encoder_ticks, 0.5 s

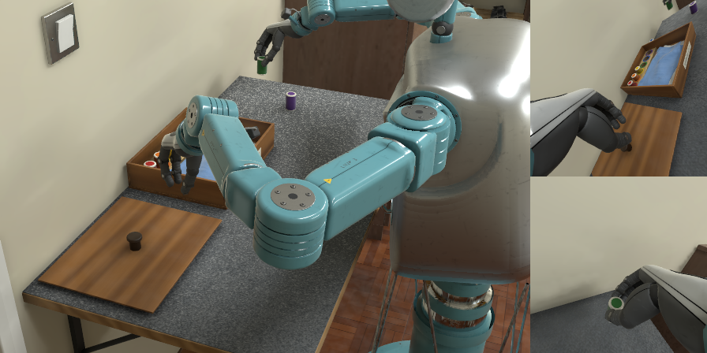R joints 86 75 -78 99 52 -50 93, 624 -428 118, 37 37 -85, 71 -71 0, 21, tips 15 29 125, 22 65 125, 3 66 126. L joints 101 74 -83 124 74 -56 23, 513 264 153, 10 0 -99, -85 51 -9, 18, tips 15 -31 124, 21 -64 125, 4 -64 125. Torso joints 201. Base. Camera -25 1221 845, 31 -79 -53, -93 -37 1
3032,2897,1163,3179,2644,1474,3104,21,15,29,125,22,65,125,3,66,126,3194,2894,1103,3459,2891,1415,2306,18,15,-31,124,21,-64,125,4,-64,125,201,0,0,2048

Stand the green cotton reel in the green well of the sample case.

3067,2817,1152,3243,2576,1359,3216,6,16,40,122,21,60,124,4,62,124,3193,2894,1102,3458,2890,1416,2306,19,15,-30,124,21,-64,126,4,-64,125,202,0,0,2048
